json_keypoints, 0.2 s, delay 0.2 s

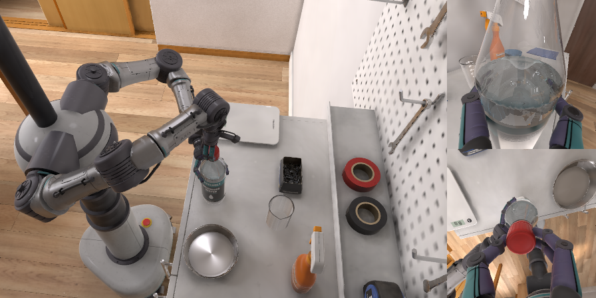R 386 3 240, 0 1 -100, -17 -99 -1, 26, tips 0 -20 95, 8 17 96, -8 17 96. L 386 -1 128, 48 -86 -17, -87 -49 0, 62, tips 0 33 96, 8 -40 98, -8 -40 98. Camera 462 -508 997, -5 57 -82, 99 11 1
{"right": {"points": [385.4, 2.2, 359.6, 389.8, 25.7, 239.8, 381.9, -19.4, 239.4], "thumb": [0.0, -19.9, 95.3], "index": [7.6, 17.4, 96.2], "middle": [-7.6, 16.9, 96.5]}, "left": {"points": [327.9, 101.8, 148.6, 349.9, -21.3, 127.9, 421.3, 18.7, 127.7], "thumb": [0.0, 33.3, 96.4], "index": [7.6, -39.5, 98.4], "middle": [-7.6, -40.0, 98.4]}}

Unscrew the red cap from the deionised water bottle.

{"right": {"points": [389.0, 1.0, 360.3, 387.4, 17.3, 240.5, 390.7, -13.4, 240.2], "thumb": [0.0, 13.7, 73.4], "index": [7.6, -9.6, 82.2], "middle": [-7.6, -11.1, 81.5]}, "left": {"points": [327.7, 101.9, 148.6, 356.6, -17.5, 127.8, 414.7, 15.2, 127.7], "thumb": [0.0, -3.7, 85.4], "index": [7.6, -13.6, 98.4], "middle": [-7.6, -8.9, 97.7]}}
